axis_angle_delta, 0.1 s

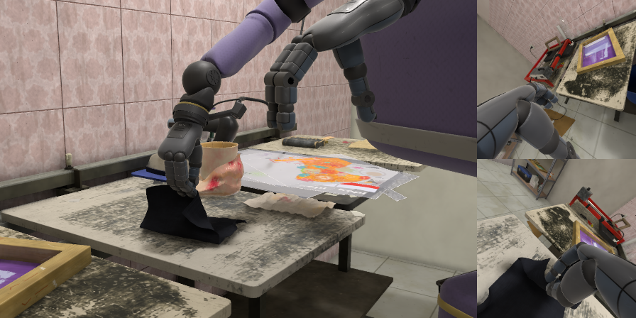R 352 -407 83, -9 -5 -99, 81 58 -10, 0, tips 17 29 105, 26 38 106, 7 38 106. L 348 -10 252, 0 0 -100, -100 0 0, 83, tips 17 11 104, 26 -92 107, 7 -92 107. Camera 640 399 299, -43 -89 -19, -90 43 0

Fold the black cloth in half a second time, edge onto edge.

right position: -1.6 -1.1 -0.8; rotation: 0.57 -0.82 0.00 6.9; thumb: 0.1 0.9 -0.3; index: 0.0 -0.6 -0.3; middle: 0.0 -0.3 -0.2
left position: 0.0 0.0 0.0; rotation: -0.63 -0.76 0.16 0.1
